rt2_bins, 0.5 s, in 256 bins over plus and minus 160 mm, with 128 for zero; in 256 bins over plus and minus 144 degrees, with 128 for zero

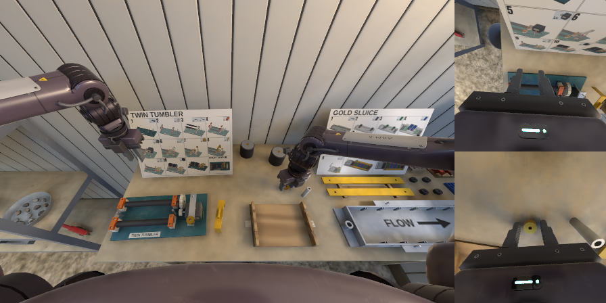R 442 -260 16, -1 0 -100, 30 -95 0, 40. L 480 341 176, 0 0 -100, 3 -100 0, 30. Base. Head 0 50. Camera 133 0 625, 64 0 -77, 0 -100 0

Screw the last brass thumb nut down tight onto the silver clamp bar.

0 128 128 128 128 128 128 255 128 128 128 128 128 128 185 128 128 128 128 128
